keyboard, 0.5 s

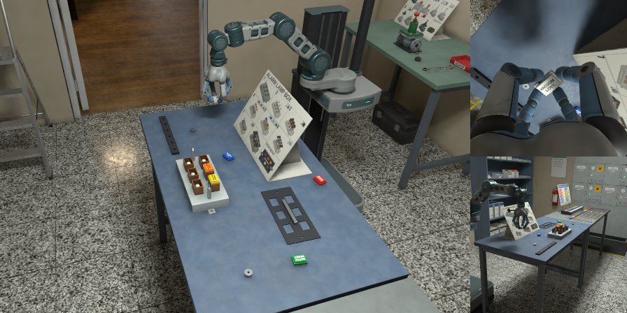R -49 901 1634, 0 100 0, 46 0 -89, 30, tips 0 -25 156, 29 0 158, 0 24 156, -29 0 158. Base. Camera 1045, 2 60 80, 100 -3 0

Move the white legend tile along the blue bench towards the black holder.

> a44 f51 w66 x2
